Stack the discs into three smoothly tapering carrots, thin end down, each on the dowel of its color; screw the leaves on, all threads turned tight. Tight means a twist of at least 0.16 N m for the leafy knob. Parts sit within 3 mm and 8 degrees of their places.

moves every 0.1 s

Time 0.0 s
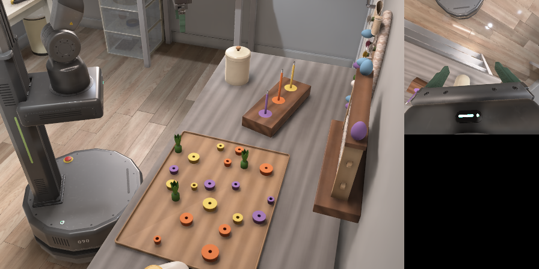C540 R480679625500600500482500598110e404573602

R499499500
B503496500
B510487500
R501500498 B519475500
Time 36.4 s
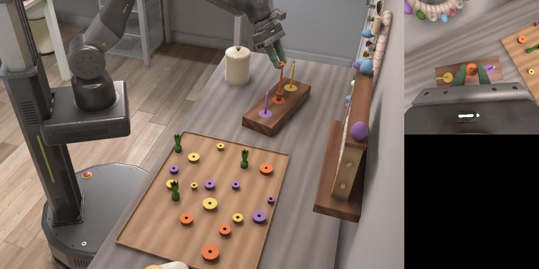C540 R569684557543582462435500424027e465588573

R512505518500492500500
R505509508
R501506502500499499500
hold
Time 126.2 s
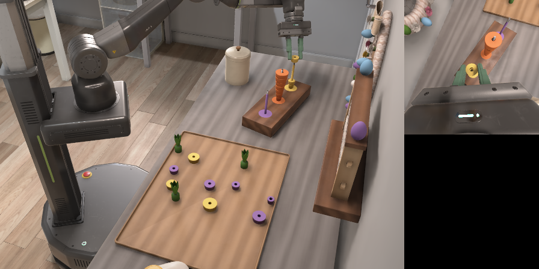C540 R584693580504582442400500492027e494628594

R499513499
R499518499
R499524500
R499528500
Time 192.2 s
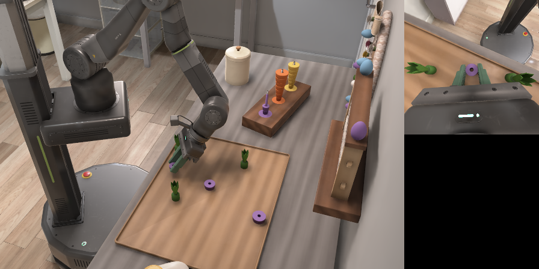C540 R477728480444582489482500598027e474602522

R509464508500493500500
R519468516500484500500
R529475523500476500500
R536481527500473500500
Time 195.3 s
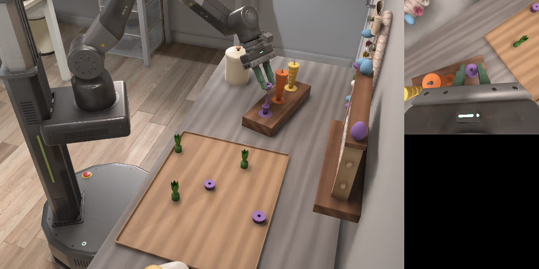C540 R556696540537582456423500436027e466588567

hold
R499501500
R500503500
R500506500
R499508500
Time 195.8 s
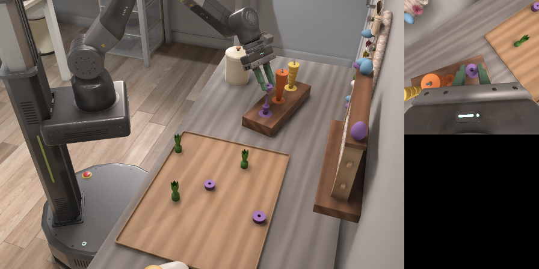C540 R557697540537582456423500436027e467588567

R499511500
R499515500
R499521500
R499525500
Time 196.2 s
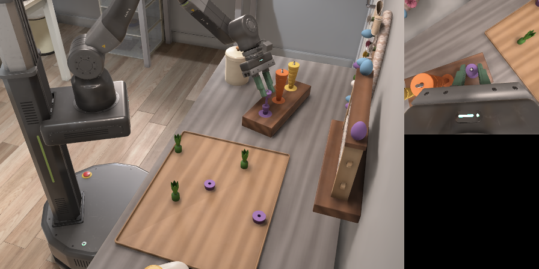C540 R557704540537582456423500436027e471592568

R499522500
R499516500
R499510501
R499505501500499500522
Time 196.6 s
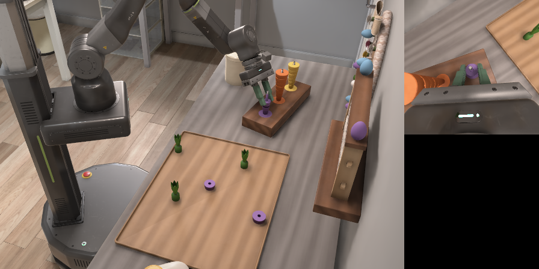C540 R557713540537582456423500436027e476595567

R499502500
hold
hold
hold
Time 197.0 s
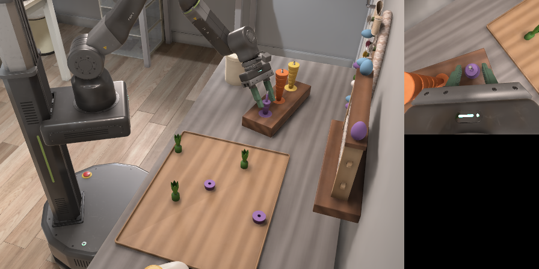C540 R557713540537582456424500435049e476596567

hold
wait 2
R499489500
R499478500
R498467500
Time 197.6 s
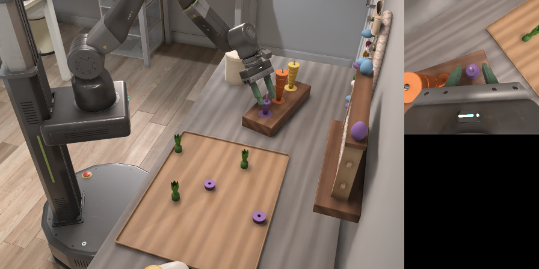C540 R557709540537582456424500435049e473593567

R497461497500501500500
R490462486500505500500
R482471473500509500500
R476489464500511500500
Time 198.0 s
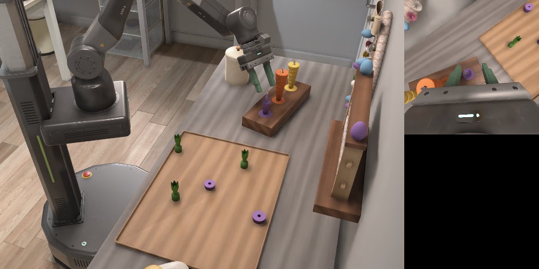C540 R552694534534582454419500441049e464586565

R473504459500512500500
R472512457500513500500
R471514457500514500500
R471514458499513500500
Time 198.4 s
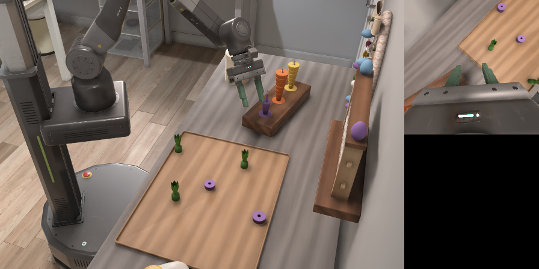C540 R541698515524582449409500458049e463585557

R471514458499513500500
R471514458500513500500
R471515458500513500500
R472514459500513500500
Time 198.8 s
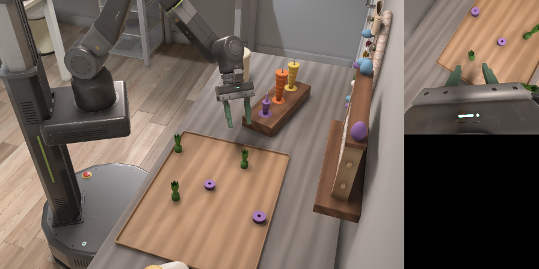C540 R528705496514582445403500477049e465587548

R472514459499513500500
R471514459499513500500
R472514459500513500500
R472514459500513500500
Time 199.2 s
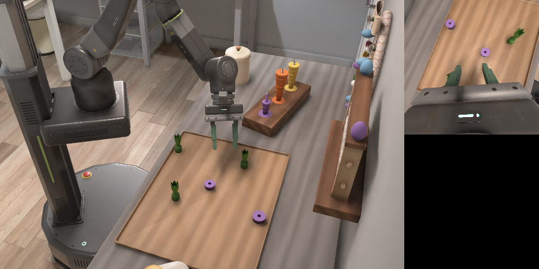C540 R516711478502582443400500496049e467590537

R473516461499512500500
R478520469499510500500
R484522479500507500500
R491519488500504500500
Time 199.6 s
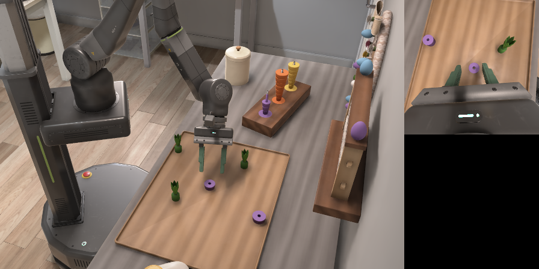C540 R507720463493582443401500512049e469596526

R495514495
R498507499
hold
hold
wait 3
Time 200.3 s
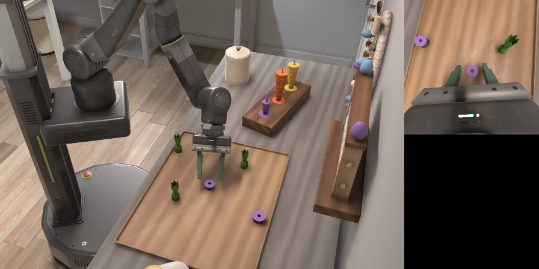C540 R506724462493582443401500513049e471599523

R500498502
hold
hold
hold
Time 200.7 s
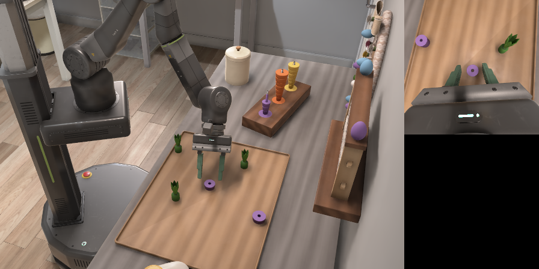C540 R506724462493582443401500513049e471599523

R499504501
R499509501
R498513501500501500500
R499515500
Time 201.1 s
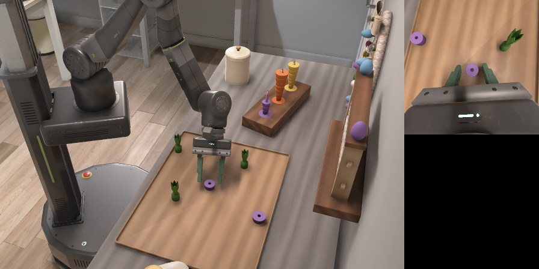C540 R506729462492582443401500514049e473601522

R499513500
R499508501
hold
hold
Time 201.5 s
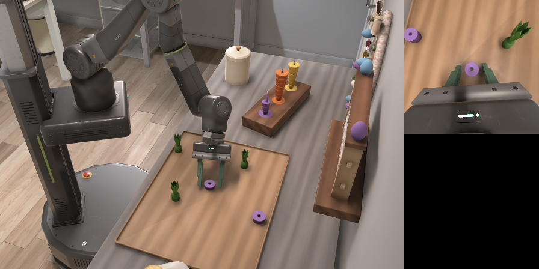C540 R506732462492582443401500514049e475604520

hold
R499499500500500500460
R499499500500500500460
R499499501500500500460
hold
R500499501500500499465
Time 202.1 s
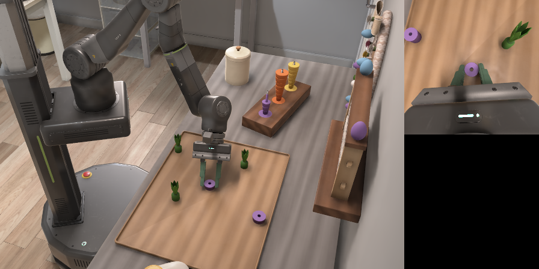C540 R506732462492582444401500514032e475604520

hold
R499499500
hold
hold
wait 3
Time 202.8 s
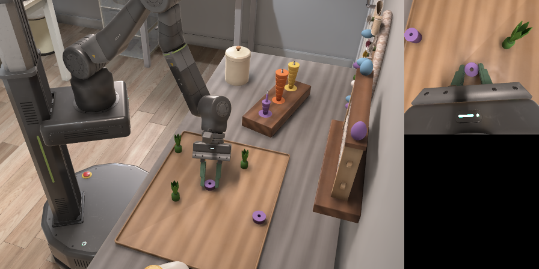C540 R506732462492582444401500514032e475604520

R499489501
R500477502499499500500
R503467507499498500500
R507463513500497500500
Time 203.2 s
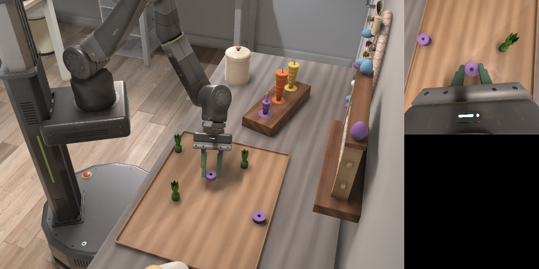C540 R507724463494582443401501512032e471598524

R515467525500493501500
R523474536500489501500
R526480542500487500500
R527483543500487499500
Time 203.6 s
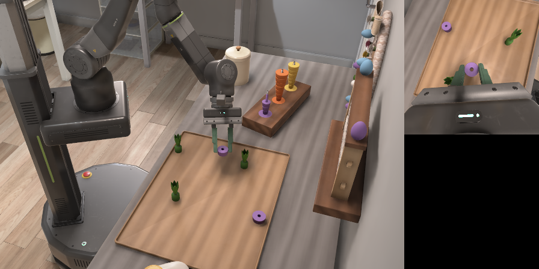C540 R517711480503582443400500495032e467591537

R528483543500487500500
R528483544500486500500
R528484544500486500500
R527484543501487500500
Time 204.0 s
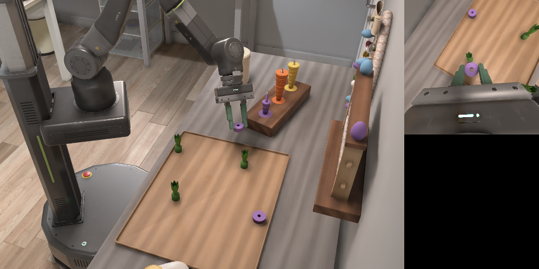C540 R530704499515582444403500474032e465587548

R527484543501487500500
R527483544500486499500
R527483544500486499500
R528483543500487500500
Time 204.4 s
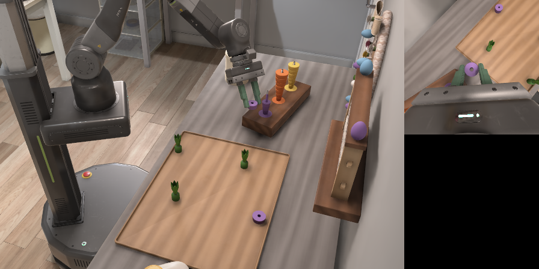C540 R543696519526582449411500455032e463585558

R528484543500487500500
R527485543500487500500
R523492538500488500500
R519501531501490500500
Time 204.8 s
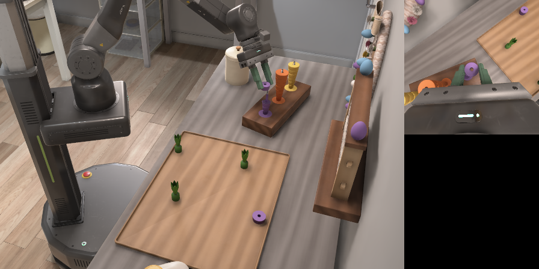C540 R554692537535582454421499439032e463585565

R512508519501494499500
R505510508500497499500
R501507502
hold
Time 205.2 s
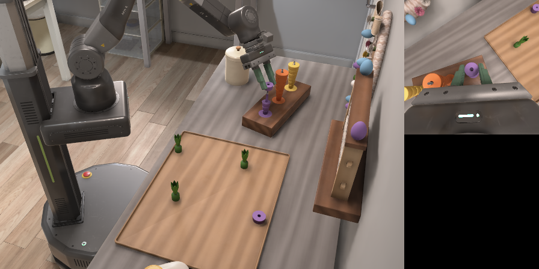C540 R557696540537582456424500436032e466588567

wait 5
R499500499
hold
hold
hold
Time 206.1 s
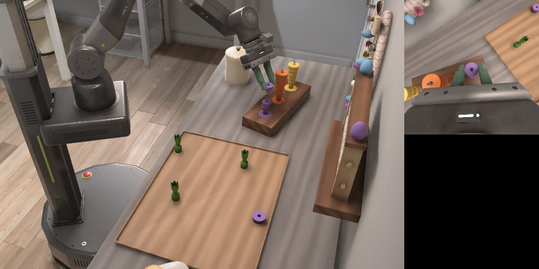C540 R557696540537582456423500436032e466588567

R498500501
R498501502
R499504501
R499506500
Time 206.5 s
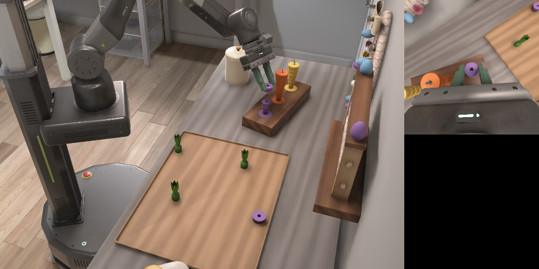C540 R556697541537582456423500436032e467588567

R499508500
R499511500
R499516500
R499518500
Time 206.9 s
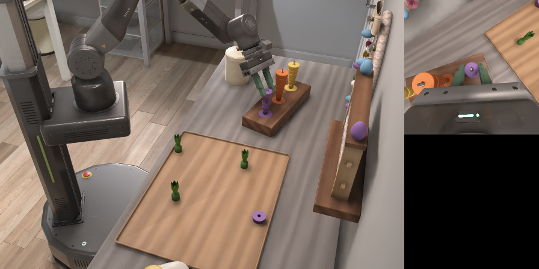C540 R556703541537582456423500436032e470590568

R499517500
R499512500
R499508500
R499504500500500500522
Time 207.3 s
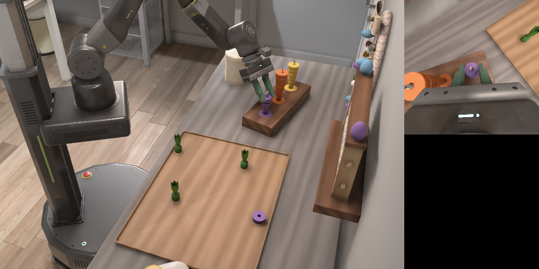C540 R556709541537582456423500436032e473593567

hold
hold
hold
hold
hold
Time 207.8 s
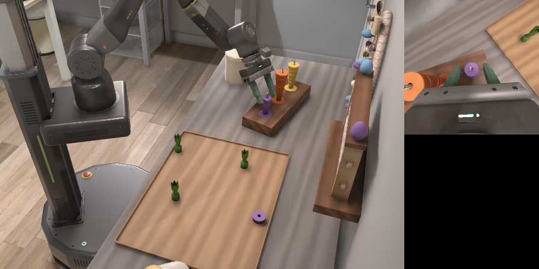C540 R556709541537582456423500436054e474593567

R499489500
R498477497
R497470488501503500500
R495471477500505500496
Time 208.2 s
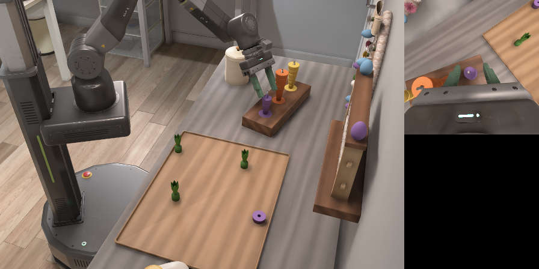C540 R556699537536582455422500438054e469590566

R493484463500508500500
R492499450500511500500
R491508445500512500500
R491510445500512500500
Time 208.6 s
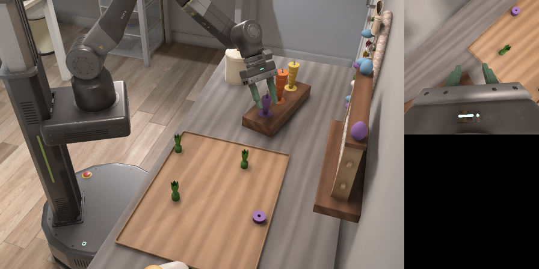C540 R553699515528582450413500451050e469589558

R490509446499512500500
R490509447499512500500
R490509447500512500500
R490509447500512500500
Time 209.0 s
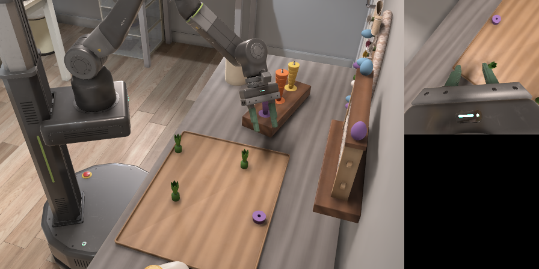C540 R549704491518582446405500468050e473594547

R491509447499512500500
R491509447499512500500
R490509447499512500500
R490508447500512499500
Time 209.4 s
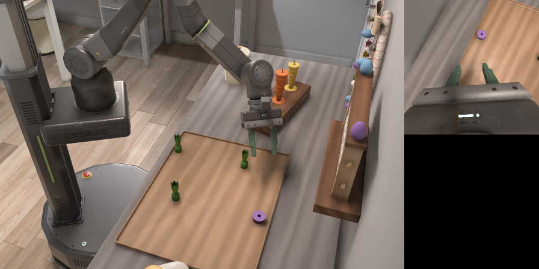C540 R545708467508582443401500486050e478601535

R491508448500512499500
R491509448499512500500
R490510448499511500500
R491511450500511500500
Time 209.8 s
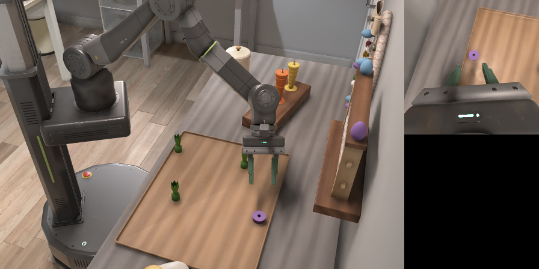C540 R541713443498582443400500504050e481610522

R492515459500509500500
R494519470499507500500
R496517483499504500500
R498514493
